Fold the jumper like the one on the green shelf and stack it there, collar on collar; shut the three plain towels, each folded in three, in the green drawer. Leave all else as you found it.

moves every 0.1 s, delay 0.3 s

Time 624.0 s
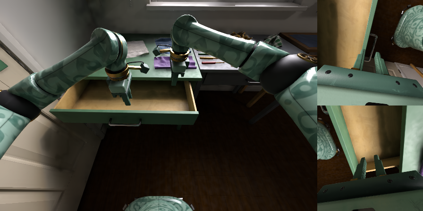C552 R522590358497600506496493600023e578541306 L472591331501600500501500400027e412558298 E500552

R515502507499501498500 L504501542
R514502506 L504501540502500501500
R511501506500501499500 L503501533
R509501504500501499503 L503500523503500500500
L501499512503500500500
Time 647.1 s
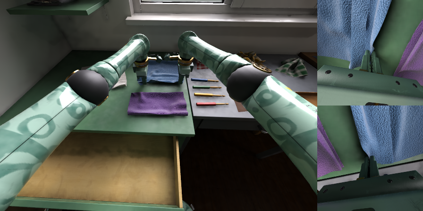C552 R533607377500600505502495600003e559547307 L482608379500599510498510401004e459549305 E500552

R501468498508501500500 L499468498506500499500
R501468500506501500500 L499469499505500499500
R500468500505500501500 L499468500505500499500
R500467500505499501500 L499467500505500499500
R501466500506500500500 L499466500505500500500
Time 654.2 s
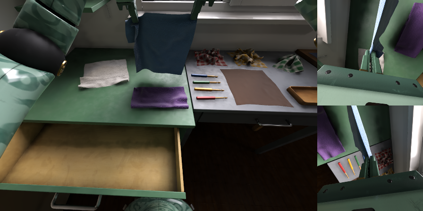C552 R534531376498587550504450587002e581514304 L481533378504587550499550413004e442529309 E500552

B436517497
B436517497
B438517497
B442515497
B447514497
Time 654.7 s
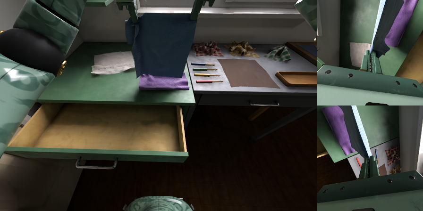C552 R534531376498587550504450587002e582514306 L481533378504587550500550413004e442529310 E500552

B455512498
B465509498
B475507499
B486504499
hold
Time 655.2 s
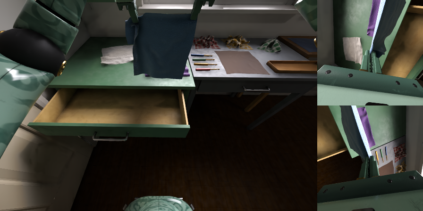C552 R534531376498587550504450587002e582514304 L482533378504586550500550413004e442529309 E500552

hold
hold
hold
hold
hold
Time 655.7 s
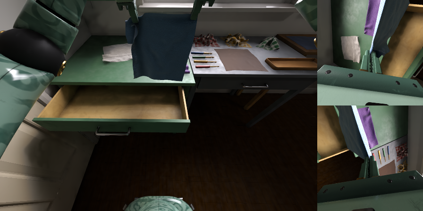C552 R534531376498587550504450587002e581514302 L481533378504587550500550413004e441529306 E500552

hold
hold
R497503497499500500500 L497504496499500500500
R494509494498499500500 L495511492498499500500
R492516492497499499500 L492518490496499501500
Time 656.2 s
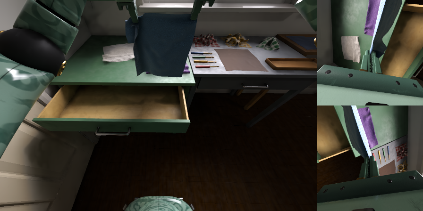C552 R534531376498587550504450587002e581514302 L481533378504587550500550413004e441529307 E500552

R491521491496499499500 L491524488495499501500
R492523492495499499500 L493527489495499501500
R495524493495499499500 L496527492495499501500
R498526494496499499500 L498527494495499501500
R500526496497500500500 L499528495496500500500
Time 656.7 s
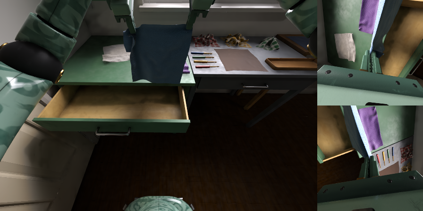C552 R530539373498589545502455589002e581516303 L478542373502589545500545411004e437534307 E500552

R500527497497500500500 L500529496497500500500
R500528497497500500500 L500529497497500500500
R501529497497500500500 L500529498497500500500
R501529497497500500500 L500529498497500500500
R500524498497500500500 L500524498497500500500
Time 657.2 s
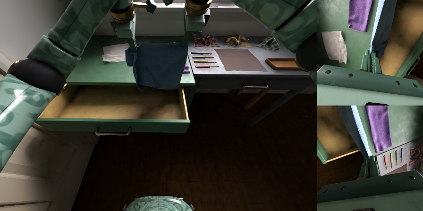C552 R529553371499592539501461592002e582523304 L478558371501592539501538408004e433543306 E500552

R500517499 L500517498e502513498
R500509499 L500508499
L500502499
hold
hold
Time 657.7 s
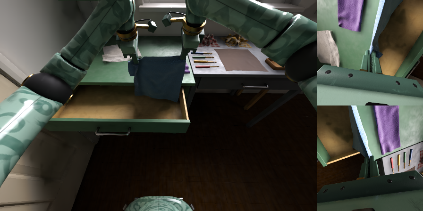C552 R529566370499594535501465594002e583530305 L477571370501594534501534406004e432552305 E500552

hold
hold
hold
hold
hold
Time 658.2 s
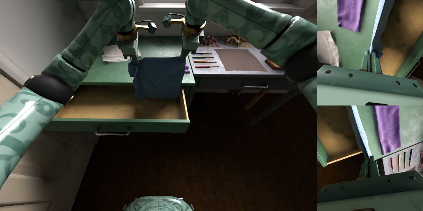C552 R529567370499594535501465594002e584531305 L477571370502594534501534406004e433553305 E500552

hold
hold
hold
R500499499
hold
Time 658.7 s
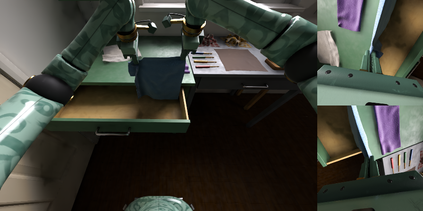C552 R529566370499594535501465594002e584531305 L477571370502594534501534406004e433553305 E500552

hold
hold
hold
hold
hold
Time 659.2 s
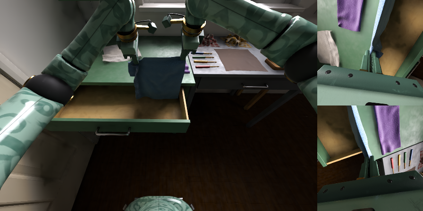C552 R529566370499594535501465594002e584531305 L477571370502594534501534406004e433553305 E500552

hold
hold
hold
hold
hold
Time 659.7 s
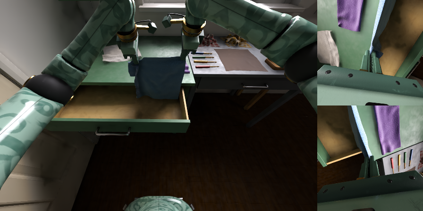C552 R529566370499594535501465594002e584531305 L477571370502594534501534406004e433553305 E500552

hold
hold
hold
hold
hold
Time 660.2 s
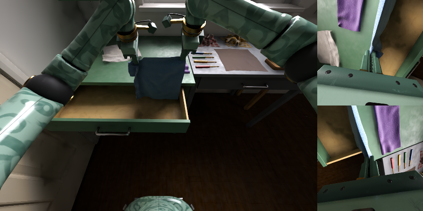C552 R529566370499594535501465594002e584531305 L477571370502594534501534406004e433553305 E500552

hold
hold
hold
hold
R495502496499500500500 L495502498
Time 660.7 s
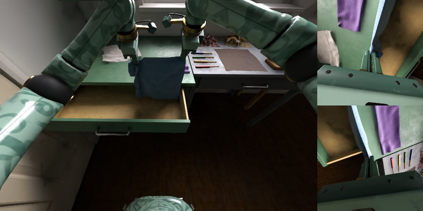C552 R529566370499594535501465594002e584531305 L477571370502594534501534406004e433553305 E500552

R491506492 L490505496499500500500
R488511488498499500500 L487509492
R490513484 L489512487498500500500
R494514480497500500500 L493515482498500500500
R498515477497500500500 L498515479498500500500
R500514476497500500500 L500514476497500500500
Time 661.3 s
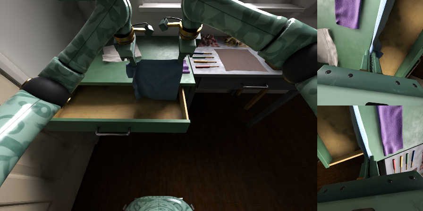C552 R526569367498594533500467594002e583532305 L474573368502594534501534406004e429555304 E500552

R500513476 L500512476497500500500
R500513475497500500500 L499513476497500500500
R500513476497500500500 L500513476
R501514477497500500500 L500514476497500500500
R500515478496500500500 L500515477496500500500e492509494
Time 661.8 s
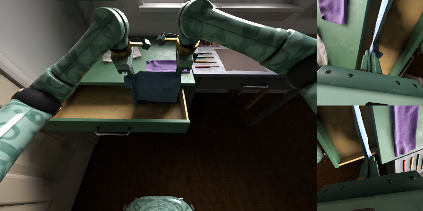C552 R524577356498595530500470595002e588535304 L472581357502595530501530405004e421560300 E500552

R500517478496500500500 L500517478496500500500
R500518478496500500500 L500518479496500500500
R500517479496500500500 L500517480496500501500
R500518480496500500500 L500518479496500500500
R500519480496500500500 L500519480496500500500
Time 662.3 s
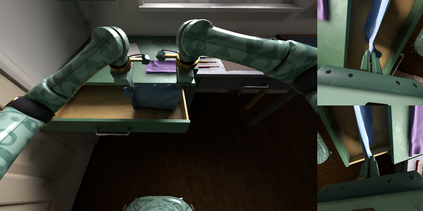C552 R525585344498597525500475597002e592538302 L472589345502597525501525403004e415565296 E500552

R500519480496500500500 L500519481496500500500
R500519480496499500500 L500519481496501500500
R500519481496499500500 L500519482496500500500e497514491
R500520481496500500500 L500520482496500500500
R500520483496500500500 L500519484496500500500
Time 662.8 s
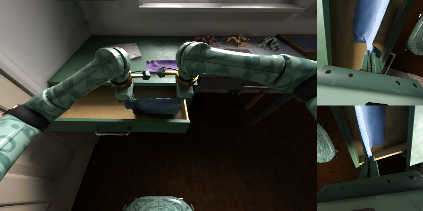C552 R525597332498598517500483598002e595544301 L472601333502598518501518402004e411570292 E500552

R500516486496500500500 L500516486497500500500
R500511490 L500512490498500500500
R500505494 L499506495
R500502497 L499502498499500500500
hold
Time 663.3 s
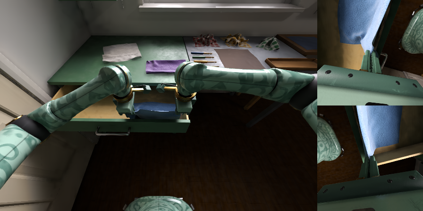C552 R525606324498599511500489599002e596548300 L473610325502599511501511401004e410576288 E500552

hold
hold
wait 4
R501500504 L500500504
R501501510499500499500 L501501508
R501504516 L501503513500500501500
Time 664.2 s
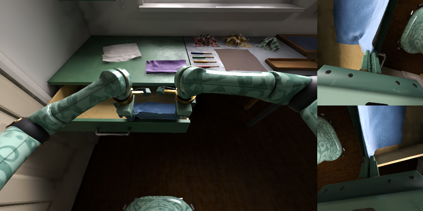C552 R524608322498599511500489599002e596549299 L472612324502599510501510401004e409577287 E500552

R500505519 L500505516
R500507520501500500500 L500507518501500500500
R500508520502500500500 L500509517502500500500e511510498
R501511519502500500500 L500510516e511512497
R501512518503500500500 L500512515503500500500e510511497
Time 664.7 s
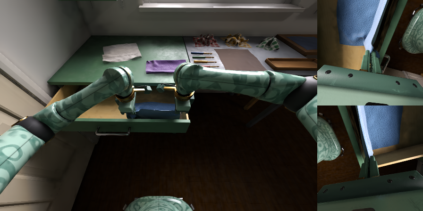C552 R525609328499600509500491600002e594550300 L473613330501600510500510400004e412577289 E500552

R500513518503500500500 L500513515503500500500
R500513517503500500500 L500512515503500500500
R500513517503500500500 L500512515504500500500
R500514517503500500500 L500512515504500500500
R500514517503501500500 L500512514503500500500
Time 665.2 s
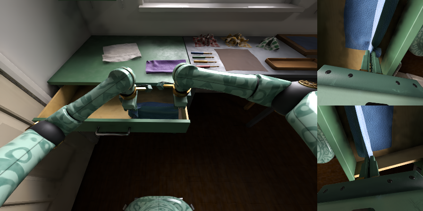C552 R525616340499599513500487599002e590556301 L473620339501599513500513401004e419583287 E500552

R501514517504501500500 L500511513503500500500
R501514517504500500500 L500512514504500500500
R500514516504500500500 L500512514504500500500
R500515516504500500500 L500512514504500500500
R500515516504500500500 L500512515504500500500
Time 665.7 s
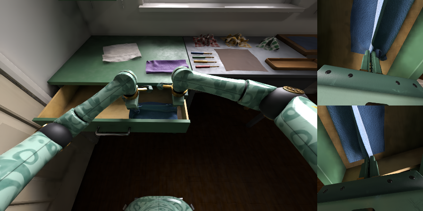C552 R525623348499598518500482598002e586560301 L473626347501598518500518402004e422585287 E500552

R500515516504500500500 L500512515504500500500
R500515515504500500500 L500512514504500500500
R501512512503500500500 L500510511504500500500
R501508509503500500500 L500507508
R501504505 L500503504502500500500
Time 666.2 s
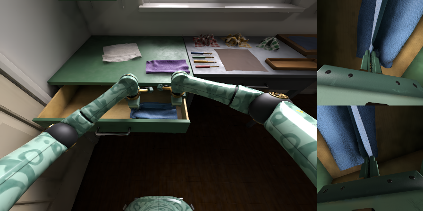C552 R525632357499597524500476597002e581565300 L473633355501597524500524403004e425586287 E500552

R500501501
hold
hold
hold
R500500503503500500500 L499500504503499501500
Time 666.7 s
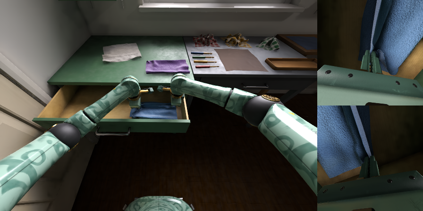C552 R525636361499596527500473596002e579567300 L473637359501596528500528404004e427586287 E500552

R499501507506500499500 L499501509506499501500
R499502508507500499500 L500502511507500501500
R498502508507501499500 L500501510507500501500
R499501504505500499500 L500500506
hold
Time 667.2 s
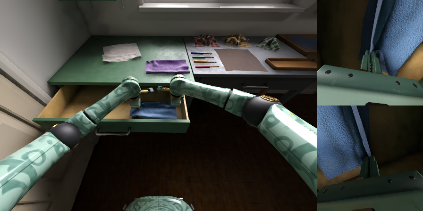C552 R524637364499594533500467594002e578568300 L473637362500594534500534406004e427587287 E500552

hold
hold
R500499500
hold
L499500500
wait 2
L500500499
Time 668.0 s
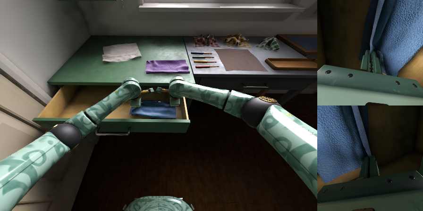C552 R524637365500593537500463593002e578568300 L472637363500593537500537407004e427587287 E500552

hold
R500499499500500500520 L500500500500500500518
L500499500
R500499500 L500498499
L500497499
L500497500
hold
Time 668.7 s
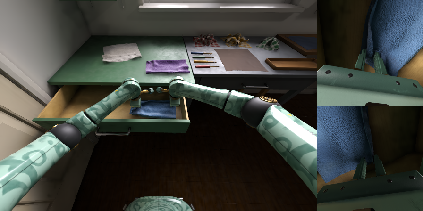C552 R524637365500593537500463593022e578568300 L472637363500593537500537407022e427587287 E500552

hold
R500499499
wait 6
R500499502502501500500 L500498503502500500500
R500498505504501500500 L500498507504500500500
R500497506506500500500 L499498509506500500500
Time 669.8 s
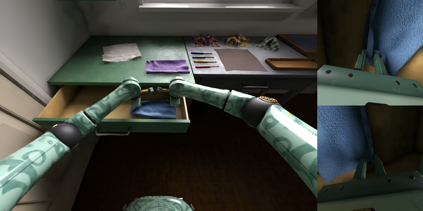C552 R524637365500593537500463593022e578568300 L472637364500593537500537407022e427587287 E500552

R500496506506500500500 L499496510507500500500
R500493503504500500500 L499492506505500500500
R500488501502500500500 L499488502
R500484499 L498485500
R499483498 L498484499
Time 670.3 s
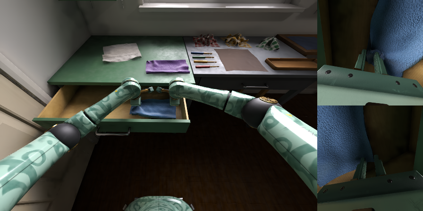C552 R524636368500590544500456590022e579569299 L472635368500589545500545411022e427587287 E500552

R499485497498500500500 L499484498498500500500
R499486496496500500500 L500485496496500500500
R500486495495500500500 L500486494495500500500
R500486494495500500500 L500487493495500500500
R499486492495500500500 L499487492496500500500
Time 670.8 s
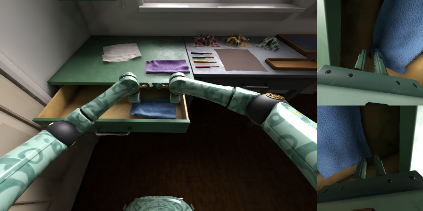C552 R524628367500590544500456590022e581566300 L472628367500590544500544410022e425585288 E500552

R499488491496500500500 L500487491496500500500
R500490493497500500500 L500489492496500500500
R500492495497500500500 L500492494497500500500
R501496497
R500498498
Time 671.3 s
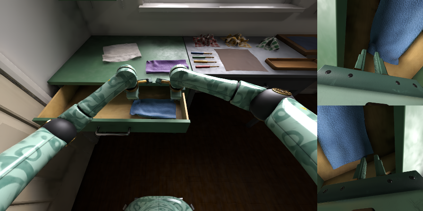C552 R523621363500593536500464593022e582562301 L471621363500593537500537407022e425583290 E500552

L500499499
hold
R501499500500500500503 L500498499499500500503
R504493500498500500500 L502493500498500500500
R508486500496500500500 L505486500496500500500
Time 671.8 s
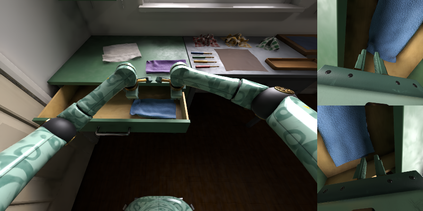C552 R524620362500594534500466594022e582561302 L471620362500594535500535406022e425582290 E500552

R513477500493499500500 L507477500493500500500
R517471501491499500500 L509471501491500500500
R518468501490499500500 L510468501490500500500
R518468501490499500500 L510468500489500500503
R518467501490499500500 L510468501489499500500
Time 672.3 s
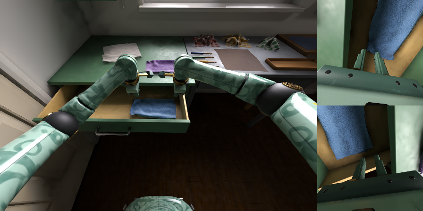C552 R528613363500596527500473596025e584557302 L474612363500596527501527404025e427578293 E500552

R518468501490500500500 L510469501490499500500
R515474500492500500500 L508474500493500500500
R510481500494500500500 L505481500495500500500
R505490500 L503490499497500500500
hold
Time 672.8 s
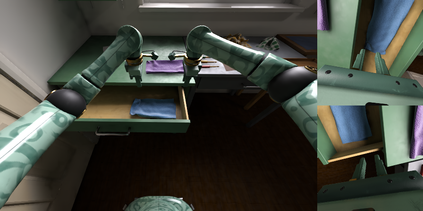C552 R538596364500600509499491600025e585546304 L479596364500600509502509400028e437563302 E500552

hold
L499499500
hold
hold
B501500501
B502501501
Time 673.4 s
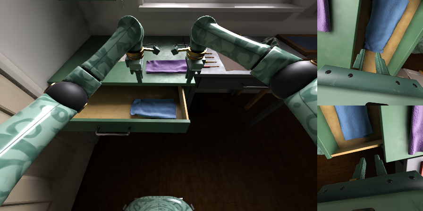C552 R540592364500600505499495600025e585543304 L480592364500600505502505400028e440558304 E500552

B503501501
B504501502
B505501503
B506502503
B507502503
